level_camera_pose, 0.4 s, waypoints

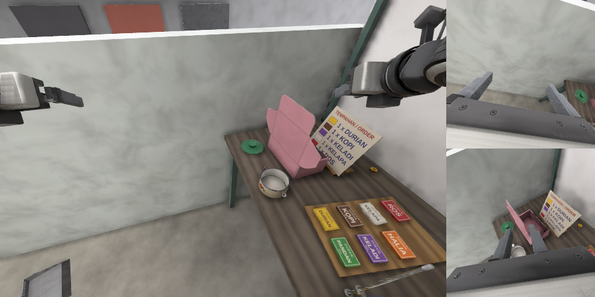R 295 167 380, 7 58 81, 100 0 -9, 34. L -370 168 319, -21 58 79, 97 0 26, 110. Base. Head -5 42. Camera 601, 0 67 74, 100 0 0
R574542345507558581600500491034 L408542330479558579597500526110 B500500500 E500500

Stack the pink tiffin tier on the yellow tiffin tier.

R574542345507558582600500491034 L408542329479557579597500526110 B499500483
